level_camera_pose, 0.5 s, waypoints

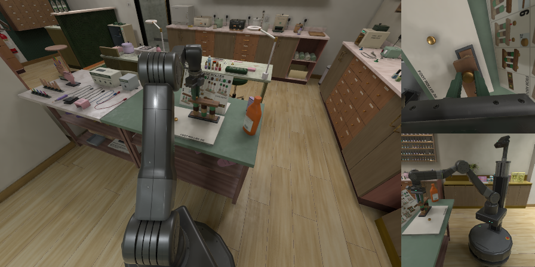R -28 443 781, 0 100 0, 57 0 82, 24. Base. Head -32 43. Camera 594, 0 68 73, 100 0 0
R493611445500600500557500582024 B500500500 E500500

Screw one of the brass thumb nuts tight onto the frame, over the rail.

R493611445500600500574500567018 E501500
